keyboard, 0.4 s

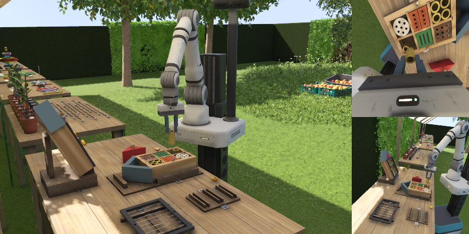R -29 420 1404, 1 100 0, -96 1 -27, 26. Base. Camera 594, -1 25 97, 100 2 0

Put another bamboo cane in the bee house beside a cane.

> d17 f19 s16 q1 x25
